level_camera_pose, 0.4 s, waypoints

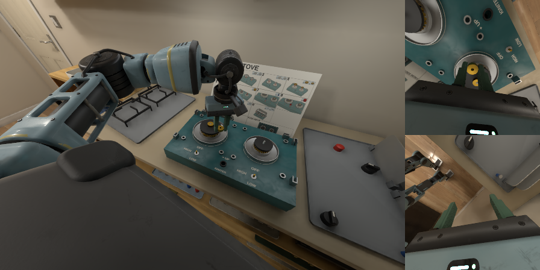R 424 255 -37, -1 100 0, 89 1 45, 76. L 66 337 363, 0 100 0, -99 0 -15, 24. Base. Head 34 46. Camera 474, 0 72 70, 100 0 0
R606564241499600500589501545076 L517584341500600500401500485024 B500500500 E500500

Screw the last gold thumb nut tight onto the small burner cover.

L540583334499600500423499436013
